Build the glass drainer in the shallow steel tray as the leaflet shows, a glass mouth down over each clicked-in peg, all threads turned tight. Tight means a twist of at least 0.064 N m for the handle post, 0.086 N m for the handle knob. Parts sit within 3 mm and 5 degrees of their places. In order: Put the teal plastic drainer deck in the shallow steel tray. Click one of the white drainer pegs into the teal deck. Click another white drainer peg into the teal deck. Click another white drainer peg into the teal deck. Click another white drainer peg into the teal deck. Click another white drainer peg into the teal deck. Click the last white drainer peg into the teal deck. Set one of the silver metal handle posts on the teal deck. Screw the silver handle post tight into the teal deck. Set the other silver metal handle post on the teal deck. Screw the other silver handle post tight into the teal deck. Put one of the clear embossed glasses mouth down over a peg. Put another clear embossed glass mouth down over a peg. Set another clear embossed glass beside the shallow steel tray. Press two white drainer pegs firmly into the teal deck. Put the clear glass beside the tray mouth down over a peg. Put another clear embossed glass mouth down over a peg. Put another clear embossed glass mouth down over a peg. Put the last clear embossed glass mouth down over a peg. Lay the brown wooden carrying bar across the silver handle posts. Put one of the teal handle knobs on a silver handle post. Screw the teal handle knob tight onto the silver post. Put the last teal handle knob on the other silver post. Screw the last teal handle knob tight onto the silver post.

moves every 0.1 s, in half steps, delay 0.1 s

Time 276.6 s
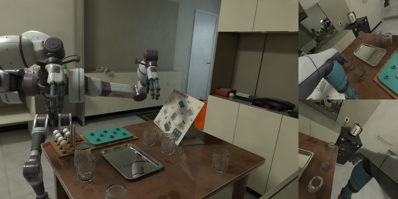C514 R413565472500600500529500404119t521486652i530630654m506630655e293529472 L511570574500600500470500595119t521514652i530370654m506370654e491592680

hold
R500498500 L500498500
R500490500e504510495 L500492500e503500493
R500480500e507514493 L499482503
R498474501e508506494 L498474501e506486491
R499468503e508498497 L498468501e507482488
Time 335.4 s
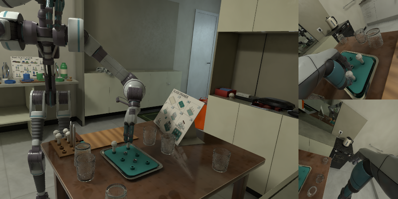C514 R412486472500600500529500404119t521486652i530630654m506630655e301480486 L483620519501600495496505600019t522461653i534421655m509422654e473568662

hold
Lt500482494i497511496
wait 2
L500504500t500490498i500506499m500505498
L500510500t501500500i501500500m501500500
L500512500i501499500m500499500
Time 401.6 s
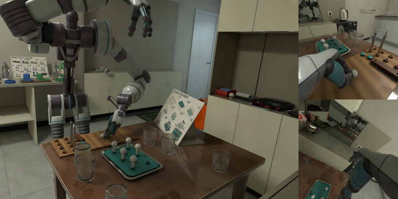C514 R492486484500600500552500415119t521486652i530630654m506630655e382481468 L448631554453587485467499595004t522460653i524425655m509445579e495565698

Lt500505500i499495500m500500501
L500494500t500508500i498491500m500502504
L500474500t500510500i498489500m500501509
L501450497t500510500i499490500m500501509
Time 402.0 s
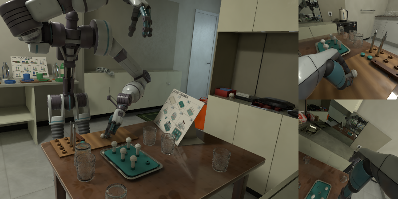C514 R492486484500600500552500415119t521486652i530630654m506630655e382481468 L448629554453587484467499595015t521467653i523417655m509446583e496564698

L507430491501500497500m500500504
L514424485504500492500m500500503
L520448474508500476500m500500503
L524480466513502459500m500499505
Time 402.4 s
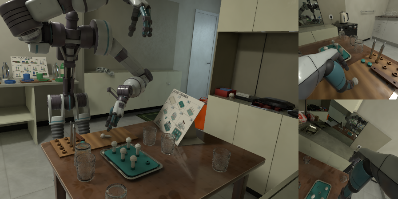C514 R492486484500600500552500415119t521486652i530630654m506630655e382481468 L451615551461591487467499594024t521473653i522411655m509447590e499564694

L523500456517504452500m500500503
L519508451518504449500m500499502
L496504453518502449500
L472494463518502449500
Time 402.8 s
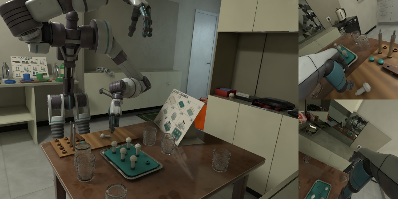C514 R493486484500600500552500415119t521486652i530630654m506630655e382481468 L456616542495600498469500595025t521474653i522411655m509446593e494581675

L459486485518504449500
L456484507518504449500
L452484526518502449500
L451484534518502449500
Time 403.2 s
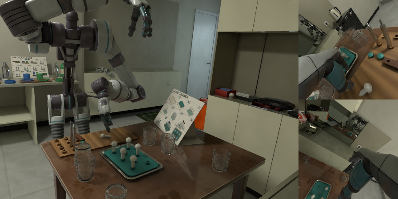C514 R492486483500600500552500415119t521486652i530630654m506630655e382481468 L449613543531595509470501595025t521474653i523411655m509445593e484593658

L454490533518504449500
L461498529517504453500e437536467
L468516524514502467500e425534503
L473530520508500480500e430524529
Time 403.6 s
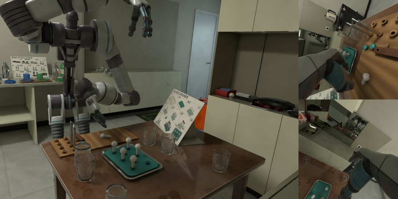C514 R492486483500600500552500415119t521486652i530630654m506630655e382481468 L442612550558579517472501596025t521474653i523411655m509445593e472600652

L486538514e444514541
L496538506e455508541
L501528502502502499500e473504526
L500510500
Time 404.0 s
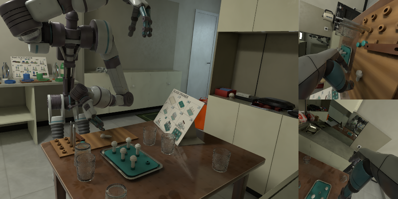C514 R492486484500600500552500415119t521486652i530630654m506630655e382481468 L441619552562576518471500596025t521474653i523411655m509445593e462602660

hold
hold
L501516497500494500500e471508508
L502530495500488500500e444512516
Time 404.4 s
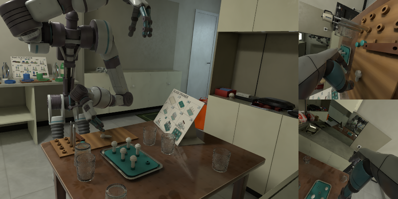C514 R492486484500600500552500415119t521486652i530630654m506630655e382481468 L441620551562576519470500595025t521474653i523411655m509445593e460603661

L499540496500490500500e457508515
L499538498e485500512
L501538502
L503532501
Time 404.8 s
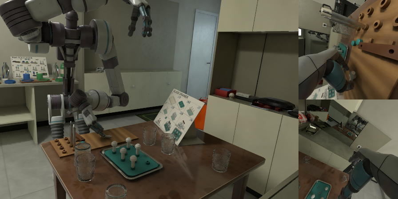C514 R492486484500600500552500415119t521486652i530630654m506630655e382481468 L441628551561576522466500594025t521474653i523411655m509445593e454604663

L502518499
hold
hold
Lt500498500i500502500
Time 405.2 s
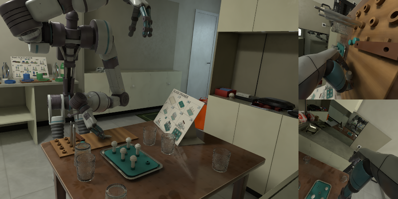C514 R492486484500600500552500415119t521486652i530630654m506630655e382481468 L441630551561576522466500594025t521474653i523411655m509445593e454604664

Lt500495500i500506500
Lt500495500
Lt500495500i501506500
Lt500496500i501506500
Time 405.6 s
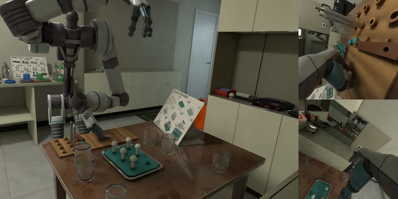C514 R492486484500600500552500415119t521486652i530630654m506630655e382481468 L441630551561576522466500594017t522469653i523417655m509445593e454604664

Lt500496500i501506500
Lt500496500i501506500
Lt500497499i500505499
Lt501488497i502513496m500500497
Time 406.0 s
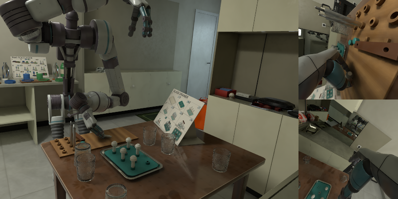C514 R492486484500600500552500415119t521486652i530630654m506630655e382481468 L441630550561576522466500594013t521467653i524420656m509445593e454604664

Lt502479494i503521493m500501496
Lt502477493i503522492
Lt502476493i503523492m500500496
Li504523492m500500496
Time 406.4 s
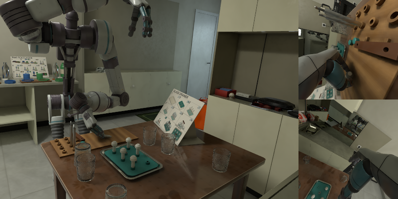C514 R492486484500600500552500415119t521486652i530630654m506630655e382481468 L441630551561576522466500594011t521465653i523422655m509446589e454604664

Lm500500496
Lt503476493m500500496
L500496500
L500476500m500500496
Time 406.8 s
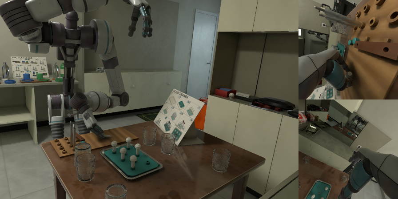C514 R492486484500600500552500415119t521486652i530630654m506630655e382481468 L441630551561576522466500594011t521465653i524422655m509446584e454604664

L501452497e476508498
L510430486499500503500m500500497e470510487
L524420477500500506500e500508464
L545426461497502520500m500499498e531502457
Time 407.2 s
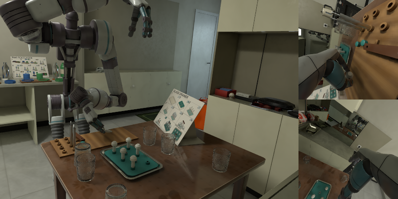C514 R492485484500600500552500415119t521486652i530630654m506630655e382481468 L443616548559578521466500594011t521465653i524422655m509446580e452605660

L561442451493506534500e540498464
L571450443491506541500e540498464
L575452437489506542500e542496456
L578452434489506540500
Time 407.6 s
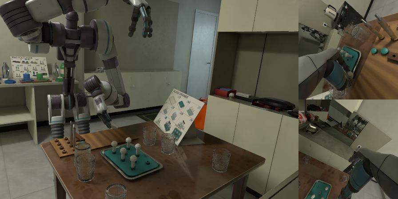C514 R493486484500600500552500415119t521486652i530630654m506630655e382481468 L456605536536592514472496596011t521465653i524422655m509445579e460605651

L579456436491506539500
L580462433491506541500
L582468433489506542500
L584474432489506542500
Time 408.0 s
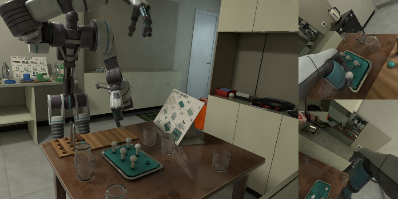C514 R492486484500600500552500415119t521486652i530630654m506630655e382481468 L472597521508599508479494597011t521465653i524422655m509445579e468603638

L584478432488506543500
L585486429488506543500
L585494429489506542500
L585502429490506544500
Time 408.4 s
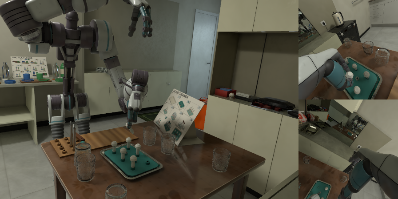C514 R492486484500600500552500415119t521486652i530630654m506630655e382481468 L488594506477597502486495599011t521465653i524422655m509445579e475600624

L585508429488506544500e522478424
L584514432488506544500e521476422
L578522434489506542500e524470424
L565540443491506535500e521472433
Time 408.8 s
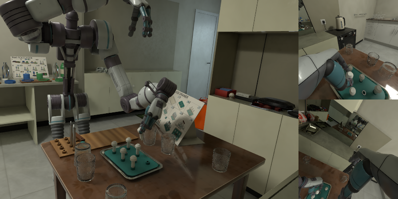C514 R492486484500600500552500415119t521486652i530630654m506630655e382481468 L504595490446584498494498600011t521465653i524422655m509445579e481594607

L552556454493504528500
L533576473
L514584486499498503500
L503574497t504476493m500499500
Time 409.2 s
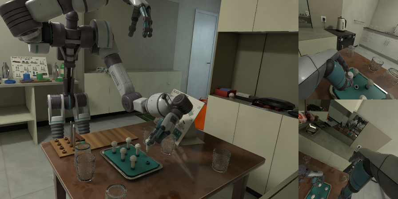C514 R493486483500600500552500415119t521486652i530630654m506630655e382481468 L512608483435576497496500600011t521465653i524422655m509445579e482591600

L498552501
L498528501
hold
hold
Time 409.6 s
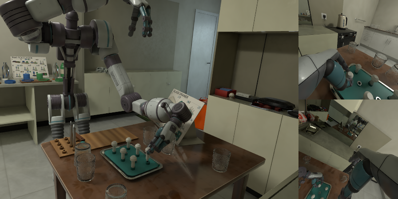C514 R492486484500600500552500415119t521486652i530630654m506630655e382481468 L512615483436577497496500600012t521465653i524422655m509444579e481592600

hold
hold
L502502499503504497500
L504504499504506492500
L502506499502504495500
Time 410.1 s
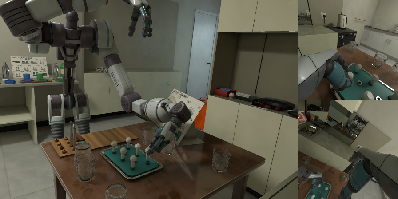C514 R492486484500600500552500415119t521486652i530630654m506630655e382481468 L512615483437578499497499600012t521465653i524422655m509444579e482591600

L501512502
L500510500
L500506500
L500500500
